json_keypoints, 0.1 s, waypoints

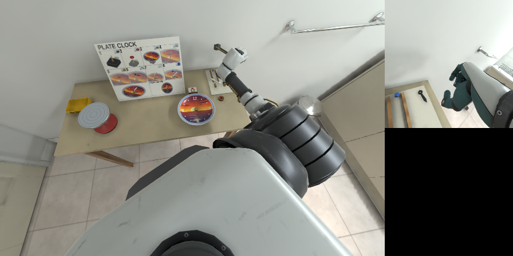R 462 -641 967, 27 -28 -92, 25 -91 35, 16, tips 16 25 107, 17 69 108, 6 43 75, -10 40 66, -21 39 60. Base. Head -35 65. Camera 45 -43 1504, 34 -24 -91, -57 -82 0
{"arm": {"points": [430.3, -607.1, 1077.9, 457.9, -624.2, 961.0, 466.8, -656.8, 973.4], "thumb": [16.5, 25.0, 106.6], "index": [17.2, 68.8, 108.2], "middle": [6.4, 43.1, 74.5], "ring": [-9.8, 40.2, 66.0], "little": [-21.5, 38.7, 59.6]}, "base": [0.0, 0.0, 0.000], "head": [-0.610, 1.133]}

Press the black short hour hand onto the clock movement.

{"arm": {"points": [430.9, -605.4, 1078.4, 458.8, -622.7, 961.5, 467.7, -655.3, 974.0], "thumb": [16.6, 25.1, 106.5], "middle": [6.4, 43.2, 73.7], "ring": [-9.9, 40.6, 65.1], "little": [-20.9, 38.8, 59.0]}, "base": [29.9, -14.1, 0.019], "head": [-0.607, 1.131]}
